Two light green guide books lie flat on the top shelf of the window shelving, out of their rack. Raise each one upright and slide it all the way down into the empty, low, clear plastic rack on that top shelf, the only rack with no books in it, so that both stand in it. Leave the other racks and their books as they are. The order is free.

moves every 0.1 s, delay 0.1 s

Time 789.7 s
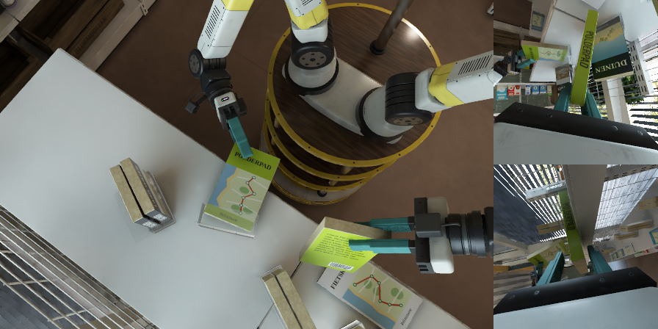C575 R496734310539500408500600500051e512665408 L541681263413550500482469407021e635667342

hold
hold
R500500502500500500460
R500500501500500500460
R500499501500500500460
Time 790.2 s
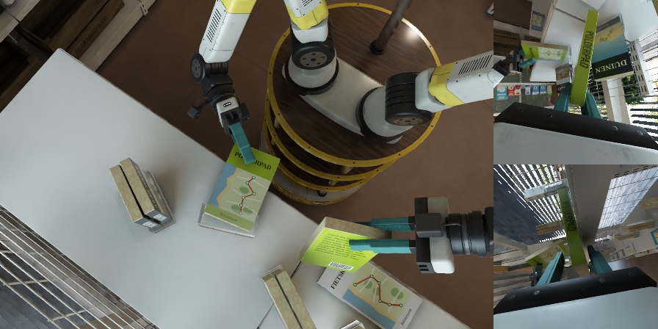C575 R498734307539500408500600500051e511665407 L541681263413550500482469407021e635667342

R501499501
R501499501500500500468
hold
hold
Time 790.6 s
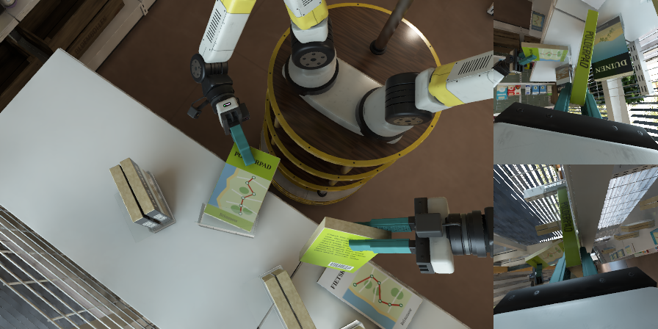C575 R498734307539501408500600501021e512665407 L541681263413550500482469407021e635667341

R500494501502500499500
R500489500506500497500
R500485499509500496500
R499482498510500495500
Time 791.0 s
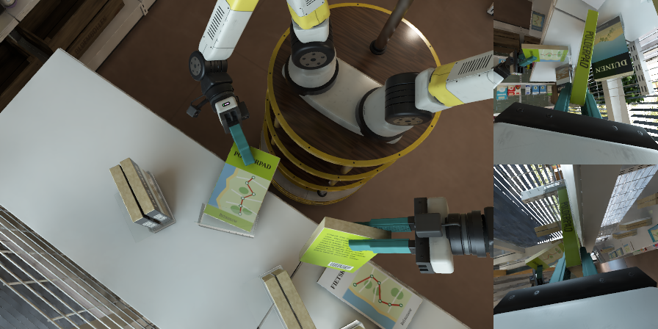C575 R498732307539505408502600506021e516664408 L541681263413550500482469407021e635667342

R496482497510498495500
R494483495509496496500
R493484494510495496500
R494484494510495496500
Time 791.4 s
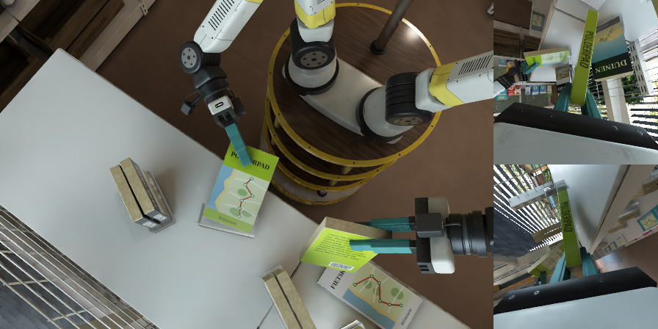C575 R496725305543518411508597523021e525662408 L541681263413550500482469407021e635667341

R496486496508497496500
R498489497506499497500
hold
hold
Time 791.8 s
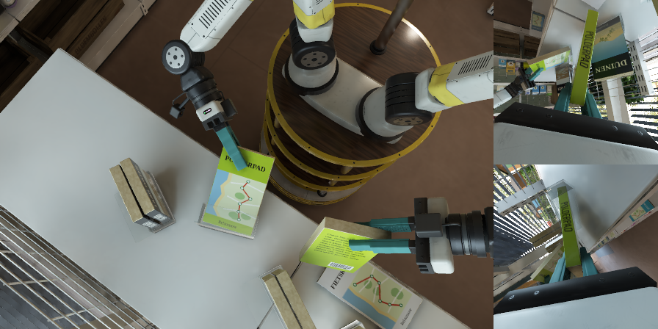C575 R494719302548528417512592538021e524662408 L541681263413550500482469407021e635667342

hold
R498494501502498498500
R496490500506497497500
R496487497509498497500
